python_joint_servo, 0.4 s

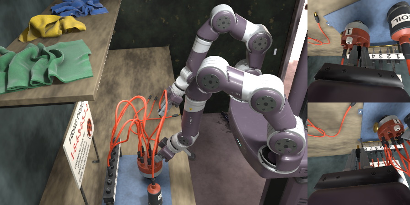R joints 8 -5 53 114 -34 -20 17, 436 -202 1056, 59 10 -80, -18 98 0, 14. L joints -21 30 31 111 -11 -29 2, 465 12 981, 52 -30 -80, 49 87 0, 13. Torso joints 817. Base. Camera 452 795 1831, 1 -81 -58, -100 3 -6
right.servo_j([0.146, -0.093, 0.920, 1.987, -0.593, -0.345, 0.298])
right.gripper.move(0.014)
left.servo_j([-0.367, 0.525, 0.546, 1.930, -0.185, -0.505, 0.042])
left.gripper.move(0.013)
torso.move(0.817)
base.move(0.000, 0.000, 0.000)

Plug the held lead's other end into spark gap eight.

right.servo_j([0.145, -0.087, 0.916, 1.983, -0.597, -0.343, 0.303])
right.gripper.move(0.000)
left.servo_j([-0.369, 0.582, 0.559, 1.886, -0.170, -0.511, 0.025])
left.gripper.move(0.000)
